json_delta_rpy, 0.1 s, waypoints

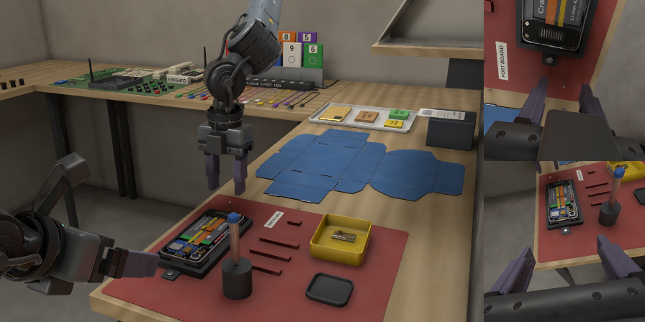R 272 -215 103, 0 82 -57, 100 0 -1, 90. L 242 130 48, 0 -4 -100, -100 0 0, 48. Base. Camera 641 -583 426, -42 83 -37, 89 45 -2

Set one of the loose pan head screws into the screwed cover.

{"right": {"position": {"x": 0.1, "y": 0.3, "z": -0.2}, "rotation": {"roll": 0.0, "pitch": 0.1, "yaw": 0.1}}, "left": {"position": {"x": -0.8, "y": 4.8, "z": -13.9}, "rotation": {"roll": 0.6, "pitch": 0.0, "yaw": 0.0}, "grip": 0.10}, "base": {"forward": -0.3, "left": 0.5, "turn_left": 0.0}}
